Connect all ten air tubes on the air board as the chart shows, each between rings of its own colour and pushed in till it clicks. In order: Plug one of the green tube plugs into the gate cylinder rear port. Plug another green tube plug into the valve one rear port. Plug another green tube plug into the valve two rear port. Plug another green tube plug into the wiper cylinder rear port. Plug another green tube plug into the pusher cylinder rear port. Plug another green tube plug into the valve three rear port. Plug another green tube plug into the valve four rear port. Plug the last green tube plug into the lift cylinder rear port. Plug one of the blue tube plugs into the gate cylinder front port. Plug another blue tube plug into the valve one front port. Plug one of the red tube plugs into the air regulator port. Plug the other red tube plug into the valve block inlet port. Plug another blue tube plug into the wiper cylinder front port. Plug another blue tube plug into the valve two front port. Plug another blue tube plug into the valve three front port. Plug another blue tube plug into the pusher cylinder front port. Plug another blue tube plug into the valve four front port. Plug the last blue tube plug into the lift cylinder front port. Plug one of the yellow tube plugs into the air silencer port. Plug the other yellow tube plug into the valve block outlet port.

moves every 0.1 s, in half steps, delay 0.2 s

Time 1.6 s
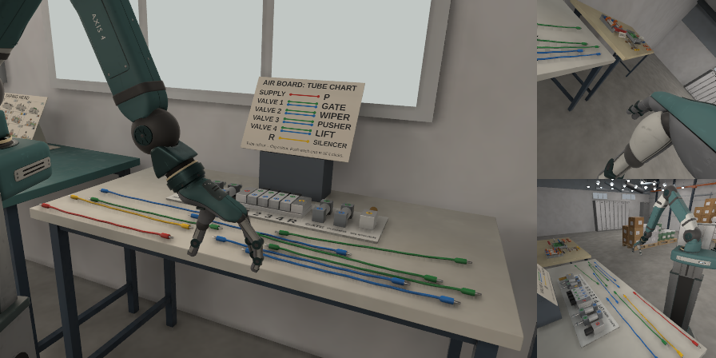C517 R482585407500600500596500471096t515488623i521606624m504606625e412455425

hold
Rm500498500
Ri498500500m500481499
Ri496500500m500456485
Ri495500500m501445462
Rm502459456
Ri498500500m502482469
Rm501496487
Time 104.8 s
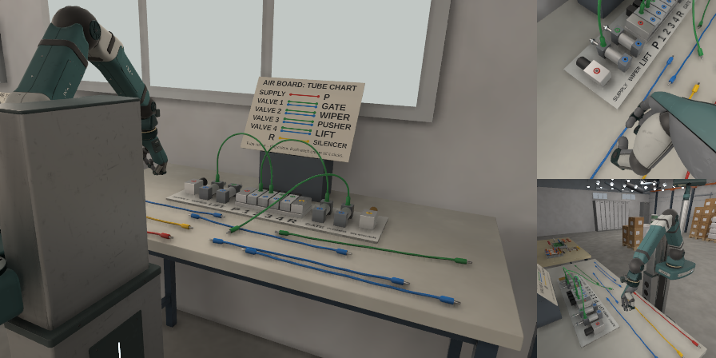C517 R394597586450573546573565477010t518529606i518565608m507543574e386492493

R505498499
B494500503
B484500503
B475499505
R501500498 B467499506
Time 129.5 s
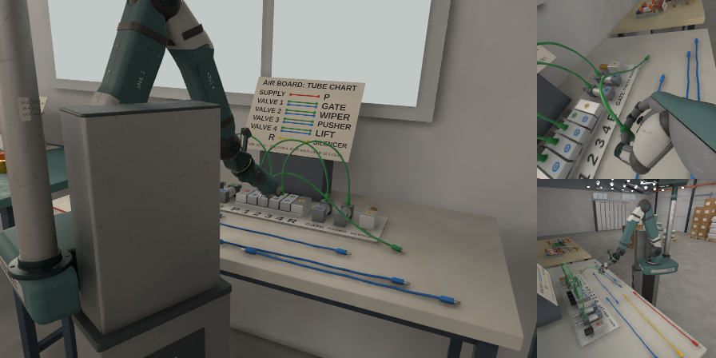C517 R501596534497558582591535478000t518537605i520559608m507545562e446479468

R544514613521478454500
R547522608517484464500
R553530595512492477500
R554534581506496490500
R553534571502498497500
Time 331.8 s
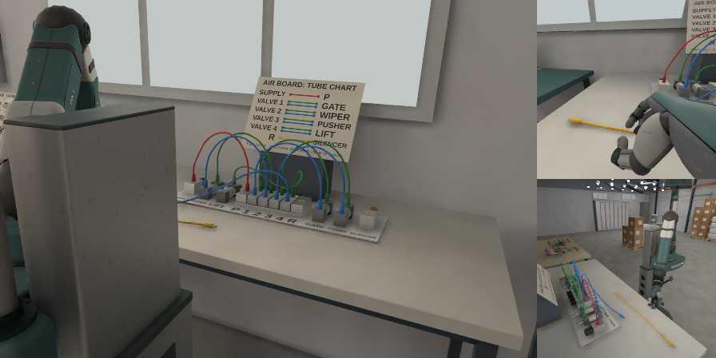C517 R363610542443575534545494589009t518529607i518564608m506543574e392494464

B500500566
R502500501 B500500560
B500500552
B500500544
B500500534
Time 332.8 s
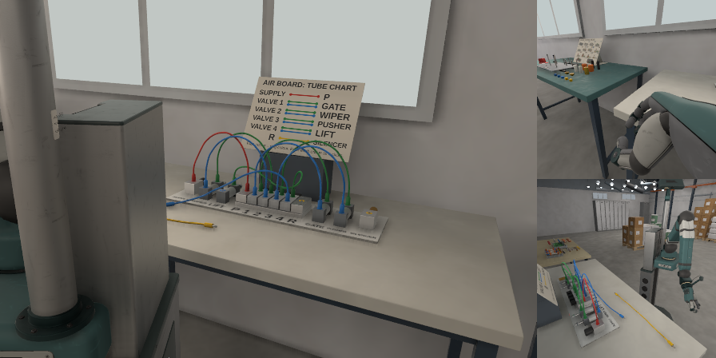C517 R326611521436575517518494598009t518529607i518564608m506543574e374494453

B474500487
B465500483
B457501480
R502498501 B450501476
B444501475
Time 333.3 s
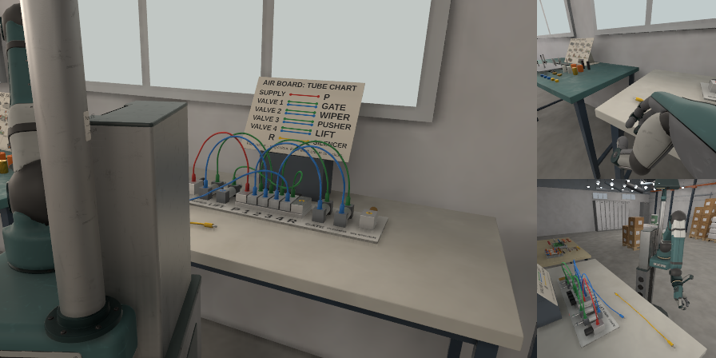C517 R347611526437575520523494597009t518529607i518564608m506543574e392494456

R503498499502500501500 B439501472
B436502469
B433502468
B431502469
R500500500 B431502470
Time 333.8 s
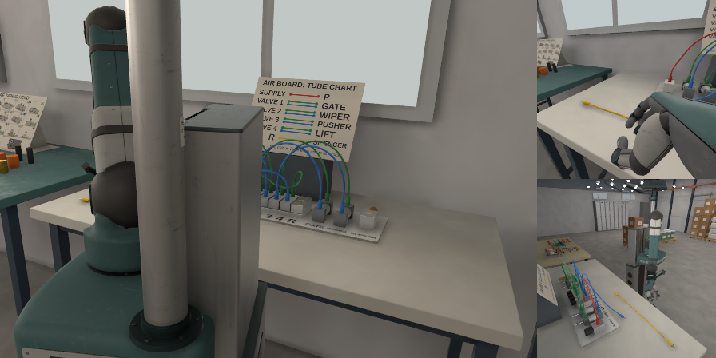C517 R395610532439574527533493594009t518529607i518564608m506543574e431494457

B433502470
B436502471
B441502473
B447501476
B453501479
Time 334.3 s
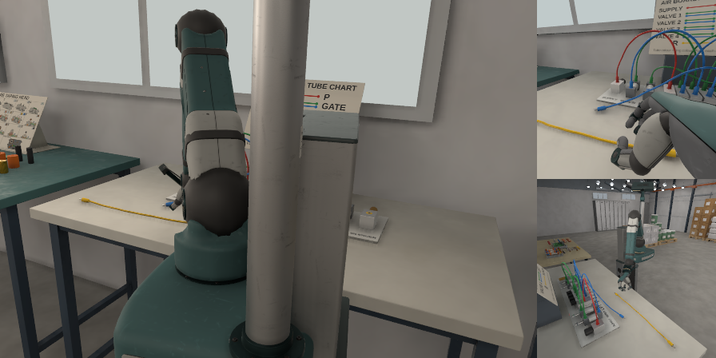C517 R445610533442574534544493590009t518529607i518564608m506543574e473495454

B460501482
R498500499 B468501486
B478501491
B488500495
hold
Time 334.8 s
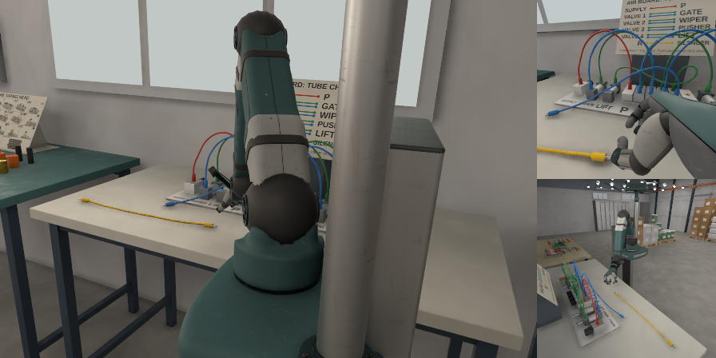C517 R473610530444574538549493587009t518529607i518564608m506543574e496494451

hold
hold
hold
R477500526498494496500
R449498553495486490500
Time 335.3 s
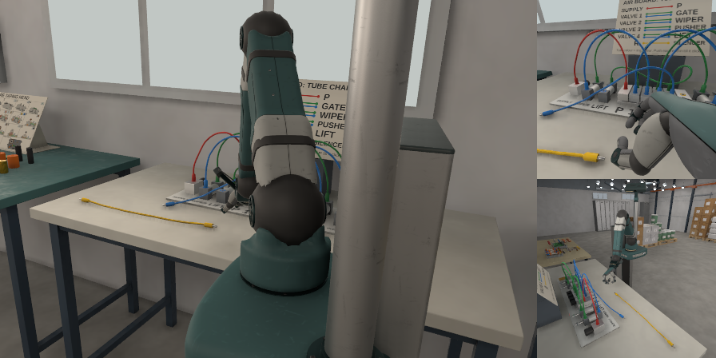C517 R473610531445575537549493587009t518529607i518564608m506543574e497494450

R425496574490480485500
R410490584490476482500
R401488587490474482500
R399490591491474483500
R399494591491476483500
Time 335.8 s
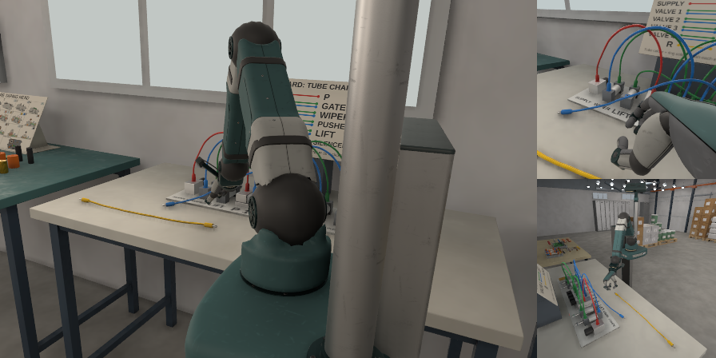C517 R451609552451585519529495595009t518529607i518564608m506543574e489501455

R397502585491476483500
R403520572493476484500
R417540557495478485500
R451550531496486491500
R483548509
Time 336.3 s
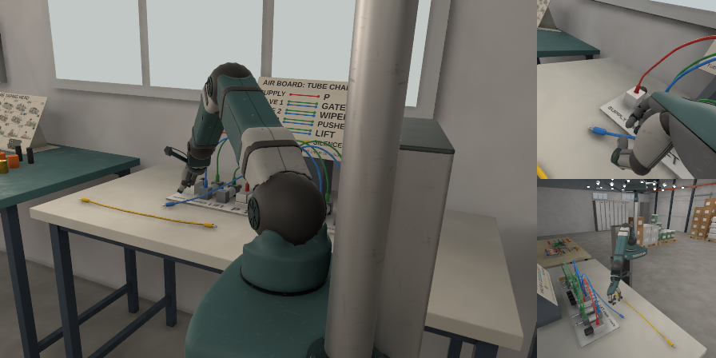C517 R428613570461592504510500600009t518529607i518564608m506543574e478524467

R498530499
hold
hold
R502500501500500500500
hold
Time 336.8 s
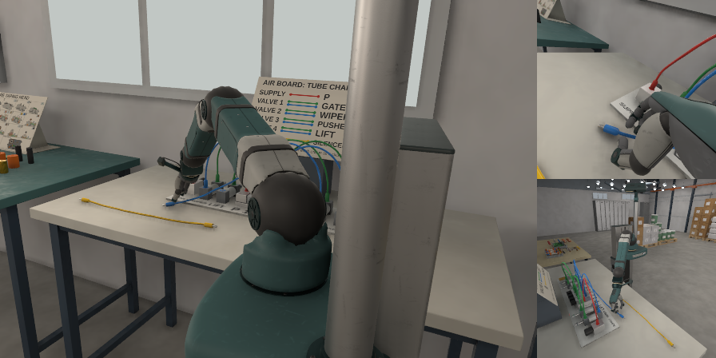C517 R426620571462593503508500600009t518529607i518564608m506543574e476530469

hold
R488508504508498502500
R477516507515498507500
R473522510516498508500
R478524510515498507500
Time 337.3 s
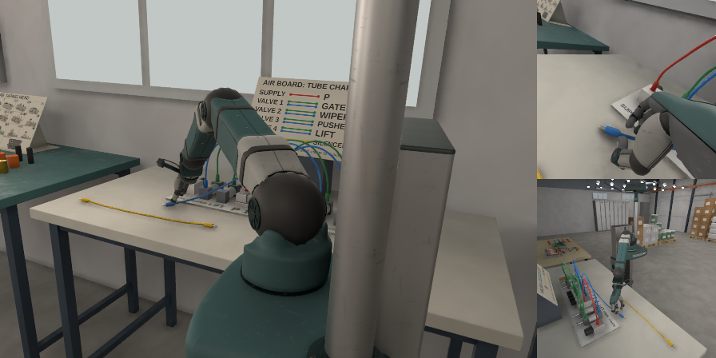C517 R424622572461592507507495600009t518529607i518564608m506543574e475532469

R485524505509498505500
R492524502505500503500
R497516501
hold
hold
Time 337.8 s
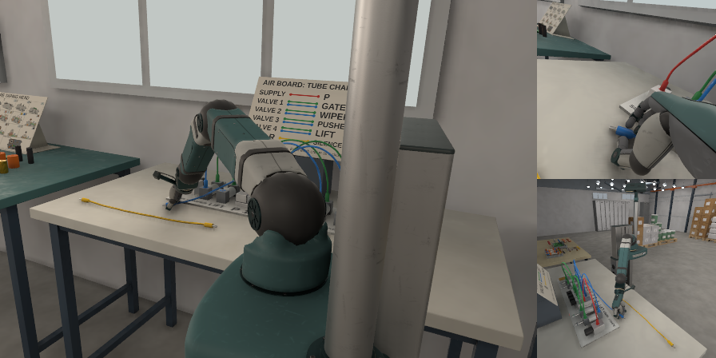C517 R420628573457589514506488599009t518530607i518564608m506543574e474538470

hold
Rt500505500i501495500
hold
Ri501495500
Ri500495500
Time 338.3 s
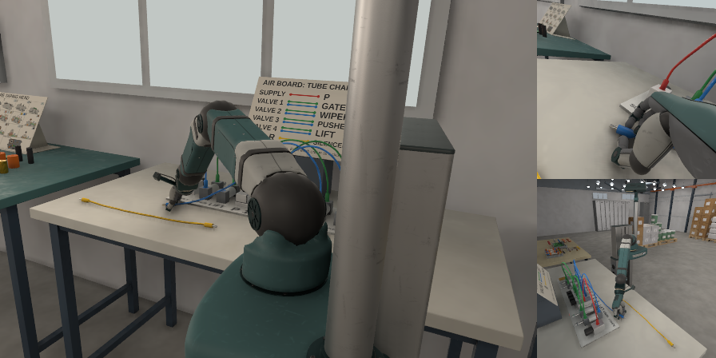C517 R420628573457589514506488599003t518533607i518560608m506543574e474538470

Rt500499499i500497499
Rt501506495i501492495m500500498
Rt502514492i503487491m500500497
Rt502516491i503486490m500500497
Rt502517491i504484490m500500497
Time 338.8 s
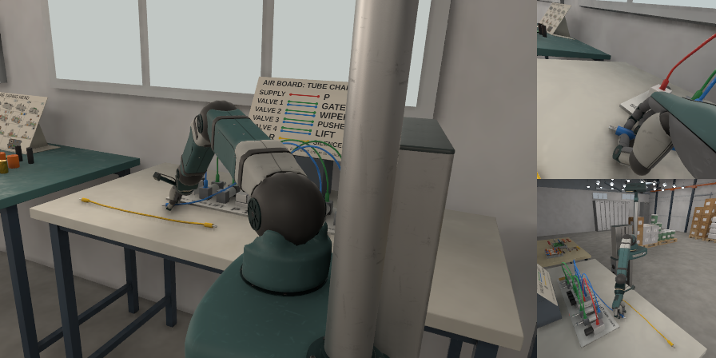C517 R420628573457589514506488599001t518534605i518558607m506543572e474538470

Rm500500497
Rt501516491i503484491m500500497
Rt501512494i503488494m500500497
Rt501507497i502492496m500500497
Rm500500497
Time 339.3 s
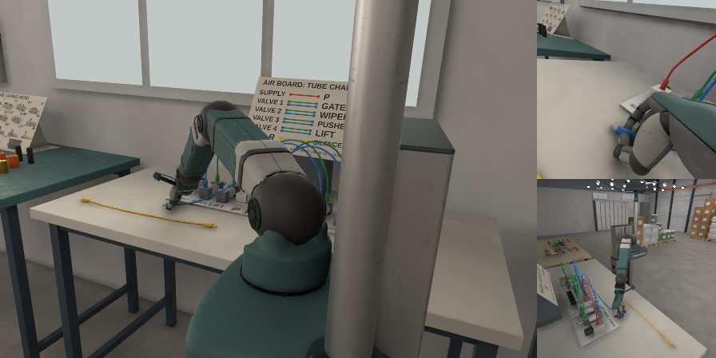C517 R420628573457589514506488599001t518534606i521558608m506544567e474538470

Rt502508496m500500497
R500492500m500501498
R500480500
R504466498502498497500
R508458495505492491500
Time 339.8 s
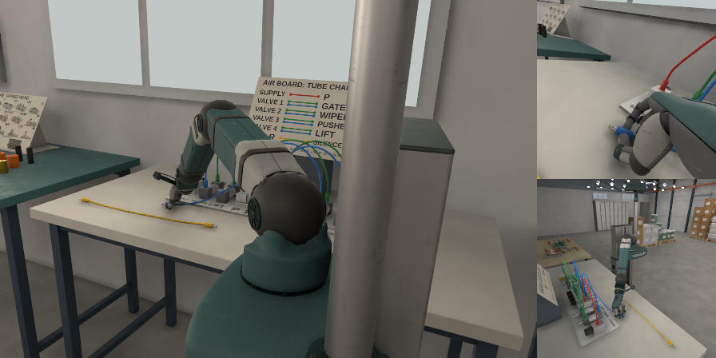C517 R420625574457589514506487599001t518534606i520557608m506544563e474536470

R514456492509486485500t502509495i501491495m500501499
R520460491514482480500t502510495i501490494
R522464490516480477500t502511495i501489494
R523468488517480475500
R524470487517480475500
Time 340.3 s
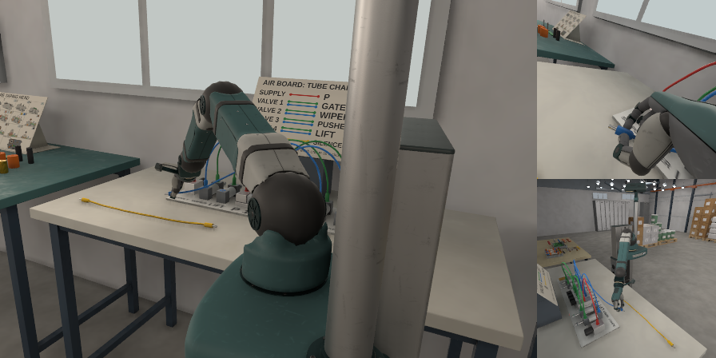C517 R425615572469593519490477597002t518534606i519557608m506545563e476525467

R525468485516478473500t502511494
R527466486519476469500
R532466486522476467500
R535466484523474465500
R536468482524474461500
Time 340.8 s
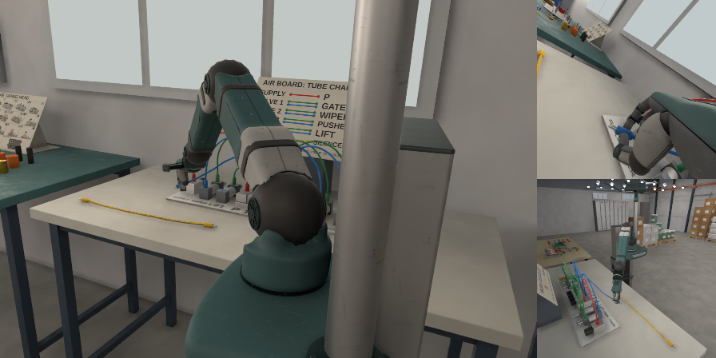C517 R434605568492594534460466585002t518534606i519557608m506545562e480514462

R539468482525474459500
R544472482526474457500
R550476483528474454500
R554480484528476454500t501512494i502488493
R558486486526478453500
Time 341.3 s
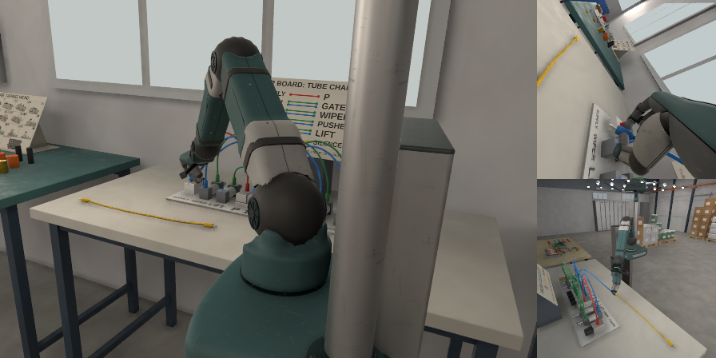C517 R445598564514583555430469565002t519534606i519557608m506545562e484504456

R562494486526480453500
R563502496527482451500
R564512513525484450500
R551522540519490460500t501509496i498490494
R529532569512496477500
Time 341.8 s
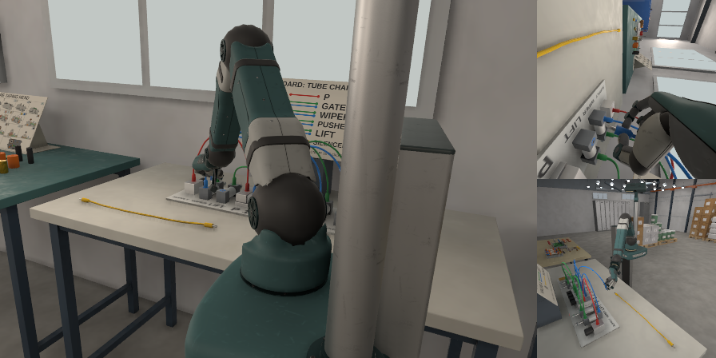C517 R464596565535552578410495544002t518534607i522557609m506545562e488501455

R506534583503500490500t502510495
R496532580t502512494i502489493
R490524564t502513493i503487492
R489516545502500501500t502515492i503486491
R489508526t502517490i504484489
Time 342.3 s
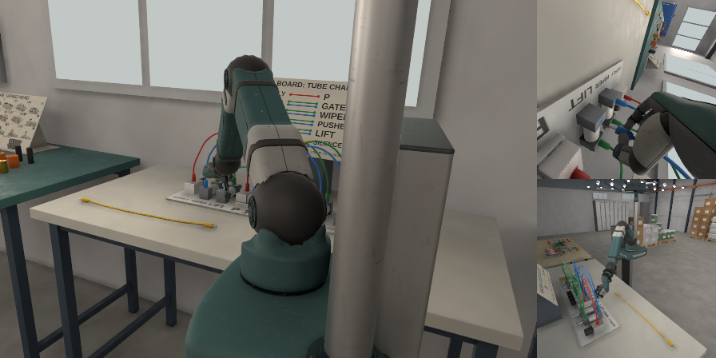C517 R465604583539547579410500544002t519534606i518557608m506545562e488517466

R494502510t502518490i504483489
Rt502516491i503485490
Rt502512494i503488493m500500499
Rt501508496i502491495
R498506499i501491494
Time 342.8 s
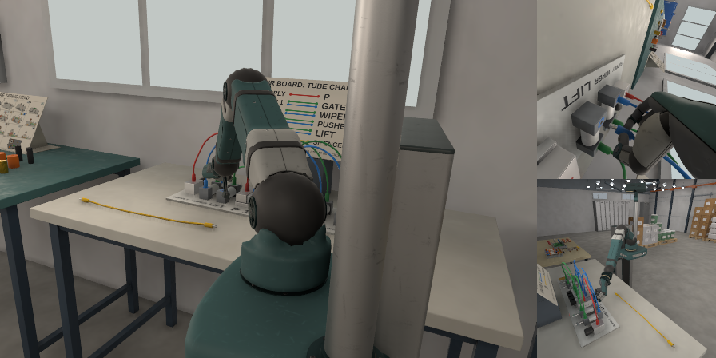C517 R464605587539546580410500544002t519535606i520557609m506545562e488521468

R501514498m500500501
R503518499
R502518501
R500516500502498497500
R497512498506494490500
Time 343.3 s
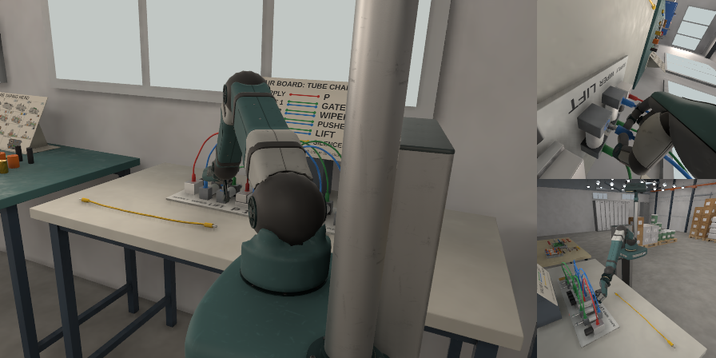C517 R464608587539546580410500544002t519534606i519557608m506545563e488523469

R496510495507494488500t501510496i501490494
Rt502511495i502488493
Rt502513493i502487491
Rt502515492i502484490
Rt502517490i498482487
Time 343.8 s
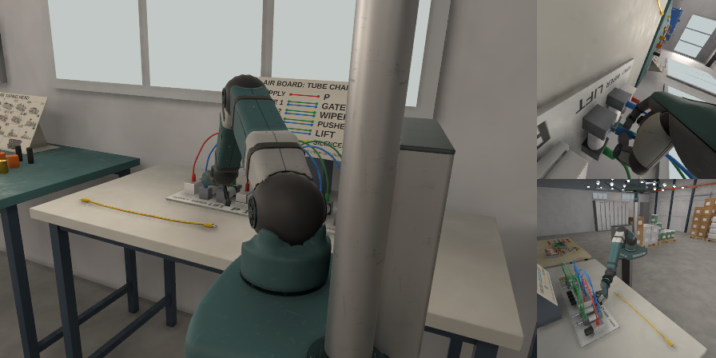C517 R464609586539540583409503541002t518534607i523558609m506545563e487524470

R504502500t504518489i501481486
Ri503482487
R500500500t503517490i503483488
R500500500498502503500t503513493i502487491m500500499
R502500501498504511500t502508496i501491494
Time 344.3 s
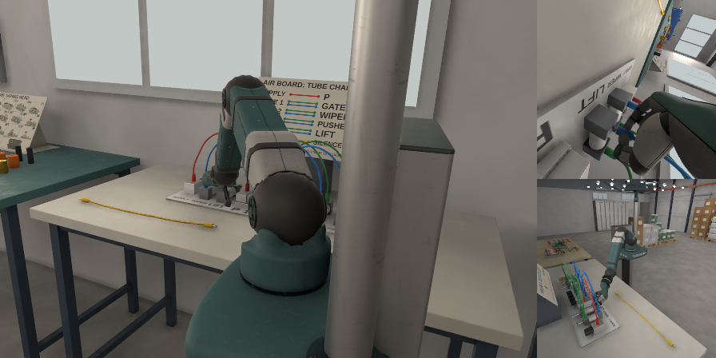C517 R464610586539541583409504541002t518535607i519557609m506545563e487524470

R504504500499506513500t502508496i501490494
R504508500499506513500t502510495i501488493
R502512501498504511500t503513494i503488493m500500501
R503520499t502514493i501485490
R504524498t503516491i497482486
